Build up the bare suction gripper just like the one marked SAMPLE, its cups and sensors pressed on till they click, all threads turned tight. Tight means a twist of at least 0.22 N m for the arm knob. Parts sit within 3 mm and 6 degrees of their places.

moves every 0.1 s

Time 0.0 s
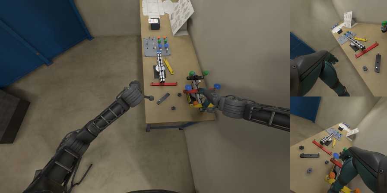C567 R587654306500600499496501600096t515488623i521606624m504606625r487607622e639548232 L491649319501600501504501400096t515512623i521394624m504394625r487393622e421633245

Lt500499500i500501500m500501500r500501500
L492502495500502500500t500489501i500512501m500512500r500512500
L479505487500504500500i500513501
L465509479500506500500t500485501i500513501m500512500r500512500
L457511474500507500500t500487500i500512500m500512500r500512500
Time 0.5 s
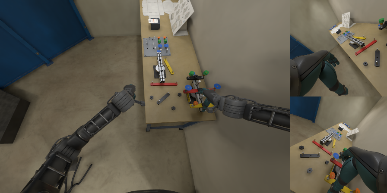C567 R587654306500600499496501600096t515488623i521606624m504606625r487607622e639548232 L481652313501600501498501400075t515498624i521409626m504407625r488406622e411633239

L454511471500508500500t500487500i500512500m500512500r500512500
L453511471500509500500t500488500i500510500m500512500r500512500
L452512471499509500500t500498500i500499500m500501500r500506500e446475459
L452512471499508500500t500487499i500506499m500503499r500505500e446466459
L452512471500508500500t500497500i500504500m500505500r500504500
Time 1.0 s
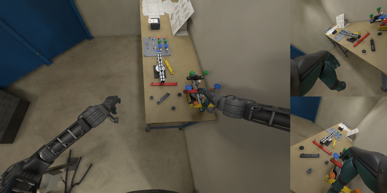C567 R587654306499600499496501600096t515488623i521606624m504606625r487607622e639548232 L455658297501600500482501402049t515483624i521420625m504418625r488420622e383623217

L453512471500508501500t500497500i500505500m500505500
L453511471500508501500t500501500m500501500
L453511472500508500500t500501500m500501500
L452511472500509500500
L454510473500509500500
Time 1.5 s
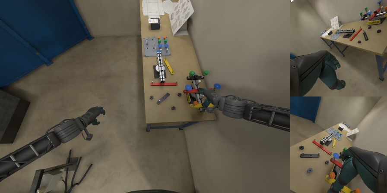C567 R587654306499600499496501600096t515488623i521606624m504606625r487607622e639548232 L430664282500600501467501406045t515483624i521423626m504422625r488423622e361587201

L455510473500508500500m500501500
L455511473500509500500e500423513
L453511471499509500500
L452511470499508500500
L454511471499508500500
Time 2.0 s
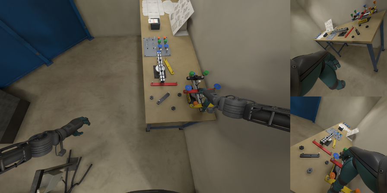C567 R587655306500600499496501600096t515488623i521606624m504606625r487607622e639549232 L406670267500600500453501412045t515483624i521423626m504423625r488423622e360553202

L460510474499507500500
L464510475499506501500
L468509478500506501500
L473507482500505500500
L483504489500503500500
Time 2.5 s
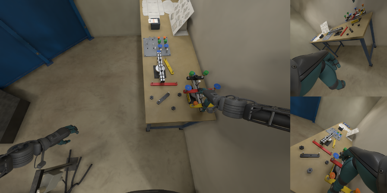C567 R587654306500600499496501600096t515488623i521606624m504606625r487607622e639549232 L389675256500600500444500417045t515483624i521423626m504423625r488423622e361553189

L493502495
hold
hold
hold
R498498501
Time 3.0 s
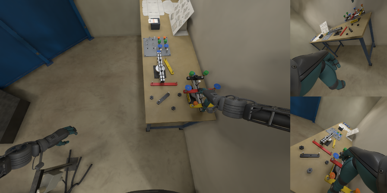C567 R587654306500600499496501600096t515488623i521606624m504606625r487607622e639548232 L388675256500600500443500418045t515483624i521423626m504423625r488423622e361553188

R493492503501498500500e495490506
R485483505501495501500e491481509
R477474506501492501500e486472511
R471469505501491500500e481465513
R467468502501490500500e476461514
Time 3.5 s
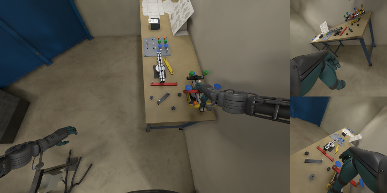C567 R576642309499600501484499599096t515488623i521606624m504606625r487607622e633537237 L388675256500600500443500418045t515483624i521423626m504423625r488423622e361553188

R466470499500490500500e473460512
R469474496500490499500e473464509
R474479494499492499500e475469506
R481486493499494500500e481477503
R490492496499497500500e488487501
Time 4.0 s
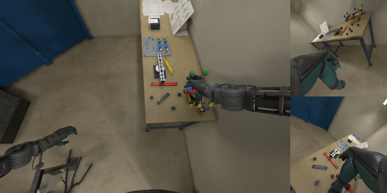C567 R563631307500600500470500595096t515488623i521606624m504606625r487607622e621520241 L388675256500600500443500418045t515483624i521423626m504423625r488423622e361553188

Re495495500
R499499500
hold
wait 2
R500495500e501495500 L500495500e500492504
R500487500e500487500 L500487500e500484504
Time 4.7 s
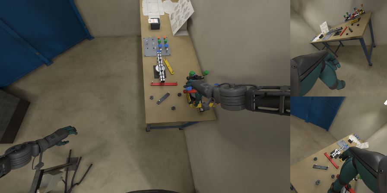C567 R563630306500600500470500595096t515488623i521606624m504606625r487607622e619518241 L388674256500600500443500418045t515483624i521423626m504423625r488423622e361552188

R500480500e499480500 L500480500e500479502
R500479500e500479500 L500479501e500479500
R500482500e501483501 L500482500e499482501
R500490500e501490501 L500490500e499490501
Le500498500
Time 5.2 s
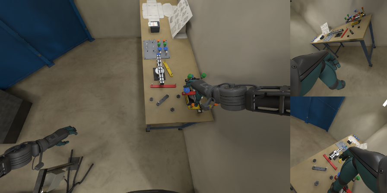C566 R563629308500600500470500595096t515488623i521606624m504606625r487607622e619517242 L388673257500600500443500418045t515483624i521423626m504423625r488423622e361550191

hold
hold
hold
hold
B501500499
B504500496
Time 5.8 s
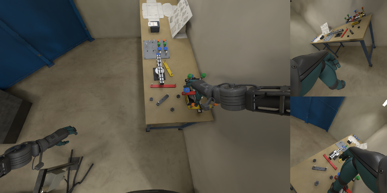C566 R563629308500600500470500595096t515488623i521606624m504606625r487607622e619517242 L388673258500600500443500418045t515483624i521423626m504423625r488423622e361550190

B508500491
B512500487
B516500483
B520500479
B524501474
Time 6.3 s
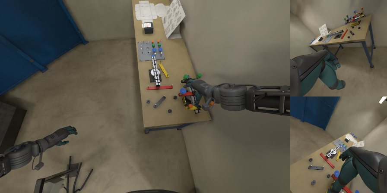C567 R561634311500600500471500596096t515488623i521606624m504606625r487607622e617522245 L386678262500600500443500418045t515483624i521423626m504423625r488423622e358556193

B528502471
B532502467
B536503464
B540505460
B544507457
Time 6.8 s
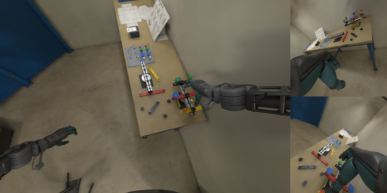C567 R561632311500600500472500596096t515488623i521606624m504606625r487607622e616520244 L385676265500600500441500419045t515483624i521423626m504423625r488423622e357554194

B548509454
B552511451
B555513448
B557517446
B560521444
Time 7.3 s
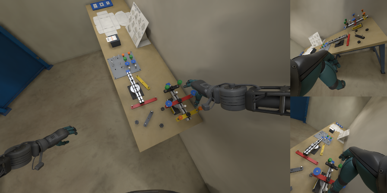C567 R561630309500600500471500596096t515488623i521606624m504606625r487607622e617518242 L386674261500600500442500419045t515483624i521423626m504423625r488423622e359551189

B562523442
B564527440
B564531438
R499501500 B565535437
B564539436
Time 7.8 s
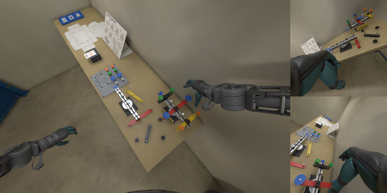C566 R563631310500600500471500596096t515488623i521606624m504606625r487607622e620519243 L388675262500600500442500419045t515483624i521423626m504423625r488423622e362552189

B563542436
B562545436
B559548436
B556551436
B553553436
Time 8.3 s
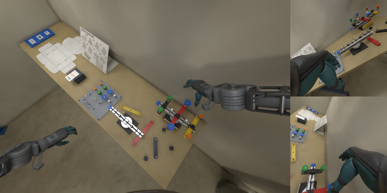C566 R561631311500600500471500596096t515488623i521606624m504606625r487607622e619519245 L386675263500600500442500419045t515483624i521423626m504423625r488423622e361552191

B550554437
B546555438
B542555439
B538555441
B534554443
